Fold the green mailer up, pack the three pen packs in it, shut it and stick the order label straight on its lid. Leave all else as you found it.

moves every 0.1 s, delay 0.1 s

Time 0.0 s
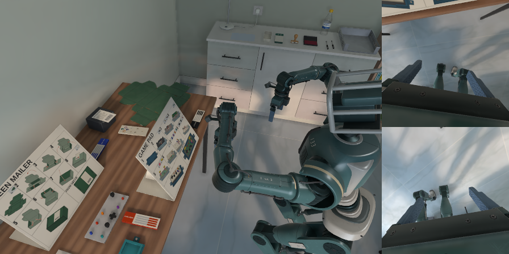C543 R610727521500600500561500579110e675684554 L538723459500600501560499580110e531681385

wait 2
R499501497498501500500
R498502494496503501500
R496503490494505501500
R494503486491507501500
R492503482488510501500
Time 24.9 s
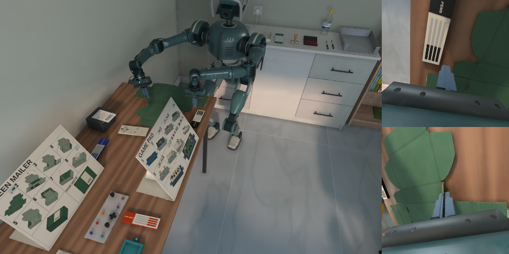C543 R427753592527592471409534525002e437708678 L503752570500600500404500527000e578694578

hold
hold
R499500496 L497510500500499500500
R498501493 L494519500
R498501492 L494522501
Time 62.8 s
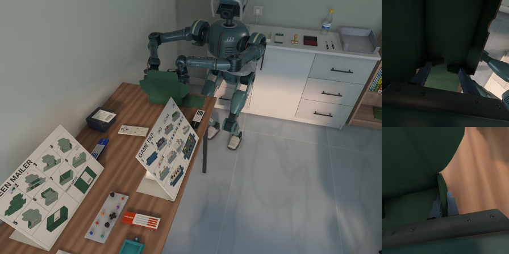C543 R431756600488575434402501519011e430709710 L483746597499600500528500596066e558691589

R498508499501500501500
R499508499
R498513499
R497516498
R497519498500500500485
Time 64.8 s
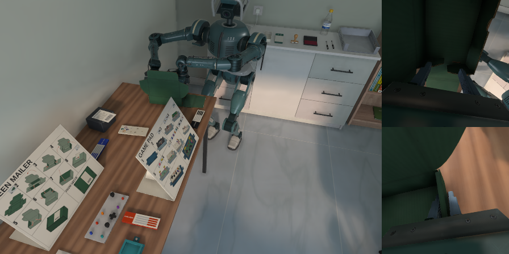C543 R430759600487576437402498518017e430711708 L484746597499600500528500596066e558691589

hold
hold
R498521495497500499500 L499505500500494500500
R499517496 L500500500499488501460
R498516496496500500500 L503496500499485502460
R498516497 L509494499498483503460
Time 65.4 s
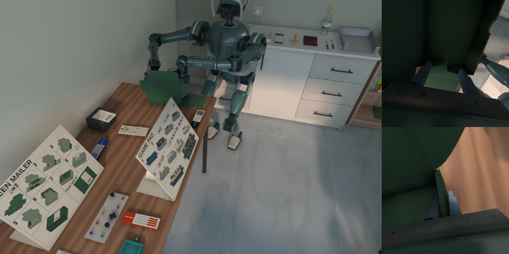C543 R430759600488577438402499518017e430711707 L484746597498600500519501598065e559691588

L514496499498482503460
L516500499499482502460e520493490
L517501498499482502462e519492491
L518500498498482502500
L518500499499482502500
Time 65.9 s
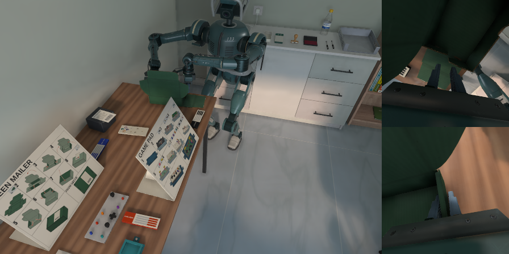C543 R430759599487576437402498518017e430711708 L492743597493600495487504599020e568687583

L517501499499482502500
L517501499499482502500
L517501499498482502500
L517503498499482502500
L516506497499482502500
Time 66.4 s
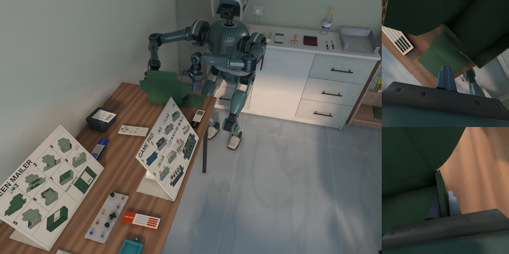C543 R430759599487576436402498518017e430711708 L502742597491599489454505589000e578685579

L514509495499482502500
L513511495499483502500e512499497
L513512495498483502500
L513513494498482502500
L513513494499482502500
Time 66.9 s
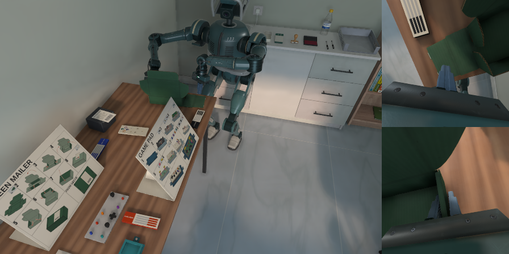C543 R430759599487576437402498518017e430711708 L510746595491598483428505569000e585685577

L513513494499482502500
L513513494499482502500
L513512494498482502500
L513512494498482502500
L513512494499483502500e507503499
